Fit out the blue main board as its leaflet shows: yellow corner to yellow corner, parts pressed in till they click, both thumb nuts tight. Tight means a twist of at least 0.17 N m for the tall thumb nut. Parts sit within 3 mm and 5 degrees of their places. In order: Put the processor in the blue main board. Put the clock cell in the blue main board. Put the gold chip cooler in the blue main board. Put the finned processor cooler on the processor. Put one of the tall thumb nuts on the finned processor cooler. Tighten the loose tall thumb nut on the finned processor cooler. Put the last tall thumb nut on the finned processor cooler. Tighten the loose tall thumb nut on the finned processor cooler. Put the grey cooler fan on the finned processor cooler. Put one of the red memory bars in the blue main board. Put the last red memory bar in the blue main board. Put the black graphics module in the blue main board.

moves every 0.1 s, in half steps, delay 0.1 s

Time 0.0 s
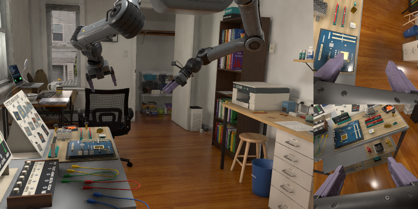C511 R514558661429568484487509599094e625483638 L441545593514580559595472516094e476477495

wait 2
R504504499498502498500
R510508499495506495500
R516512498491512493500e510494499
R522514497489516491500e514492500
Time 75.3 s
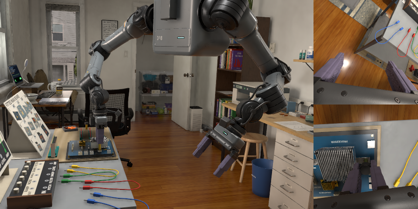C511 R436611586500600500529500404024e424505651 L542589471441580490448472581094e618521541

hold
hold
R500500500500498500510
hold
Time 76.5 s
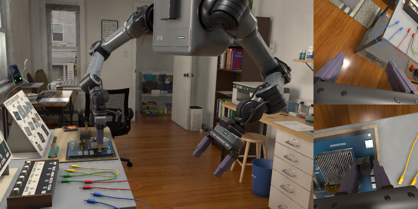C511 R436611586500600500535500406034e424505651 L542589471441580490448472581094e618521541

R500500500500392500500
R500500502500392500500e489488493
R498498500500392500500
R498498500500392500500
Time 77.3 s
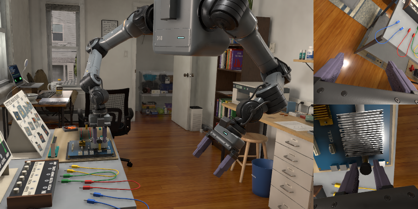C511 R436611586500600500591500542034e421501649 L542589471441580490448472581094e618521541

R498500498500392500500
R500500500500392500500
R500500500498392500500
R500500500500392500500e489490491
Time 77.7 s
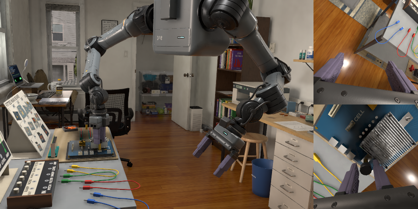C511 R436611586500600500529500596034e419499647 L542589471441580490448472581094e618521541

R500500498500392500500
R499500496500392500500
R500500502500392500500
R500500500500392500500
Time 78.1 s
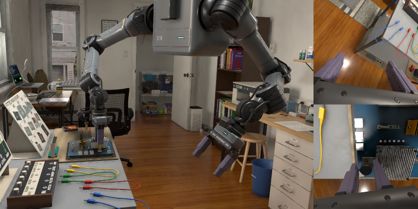C511 R436611586501600500449500586034e417498645 L542589471441580490448472581094e618521541

R500500500500392500500e488488487
R500500498500392500500
R500498500500392500500
R502500500500392500500
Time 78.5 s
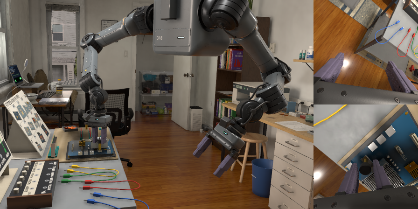C511 R436611585500600500402500520034e415496642 L542589471441580490448472581094e618521541

R502500500500392500500
R500500500500392500500
R500500502500400500500e490488487
R500500500500440500500
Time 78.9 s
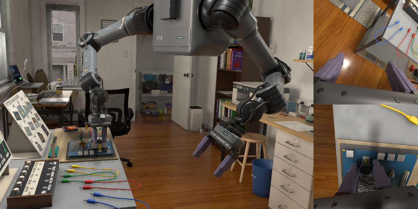C511 R436611586500600501425500434034e413493640 L542589471441580490448472581094e618521541

R500500498500478500500
hold
hold
R500500500500502500467
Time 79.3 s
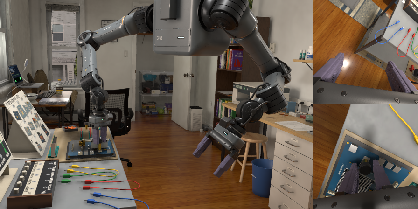C511 R436611585500600501439500421034e412493639 L542589471441580490448472581094e618521541

hold
hold
hold
hold
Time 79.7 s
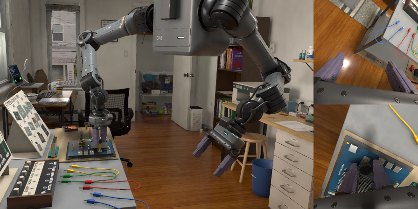C511 R436611585500600501438500422033e412493639 L542589471441580490448472581094e618521541

hold
R498500500500508500500
R498500500500546500500
R498500500500586500500
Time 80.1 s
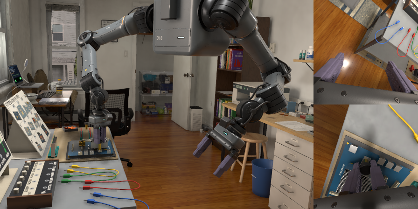C511 R436611586500600501432500426024e412493639 L542589471441580490448472581094e618521541

R498500500500604500500
R498500500500608500500
R498500500500608500500
R498500500500608500500e505504509
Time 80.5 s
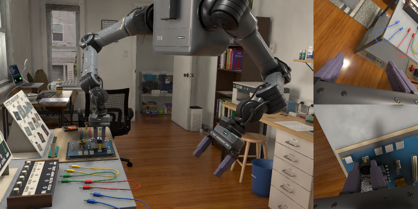C511 R436611585500600501400500496024e415495642 L542589471441580490448472581094e618521541

R498500500500608500500
R498500502500608500500
R498500502500608500500
R498500502500608500500
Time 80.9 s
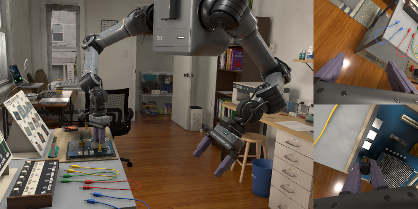C511 R436611585501600500430500571024e416497644 L542589471441580490448472581094e618521541

R500500502500608500500
R500500502500608500500e505502509
R500500502500608500500
R500500502500608500500
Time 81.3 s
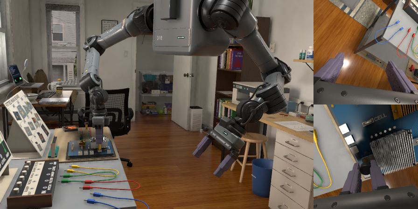C511 R436611586501600500506500600024e418499646 L542589471441580490448472581094e618521541

R500500502500608500500
R500500502500608500500
R500500500500608500500
R502500500500608500500e504506503
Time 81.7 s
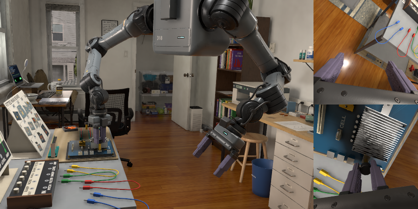C511 R436611586500600499578500563024e420500649 L542589471441580490448472581094e618521541

R502500500500608500500
R502500500500608500500
R500500500500608500500
R500500500500608500500
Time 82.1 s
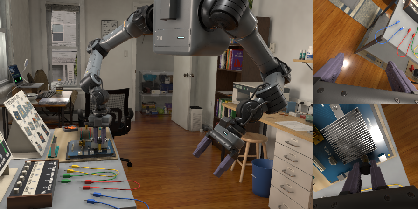C511 R436611586499600500599500485024e422502650 L542589471441580490448472581094e618521541

R500500500500610500500e504506501
R500500498500610500500
R500500498500608500500
R500500498500600500500
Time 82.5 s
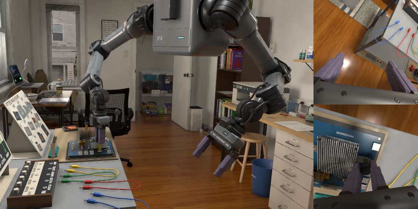C511 R436611586499600500555501417024e423504650 L542589471441580490448472581094e618521541

R500500500500562500500
hold
hold
R500500500500500500500
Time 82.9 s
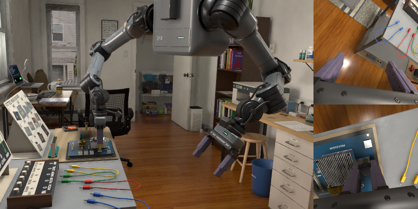C511 R436611586499600500520501402024e425506651 L542589471441580490448472581094e618521541

R500500500500500500510
hold
hold
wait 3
R500500500500492500500
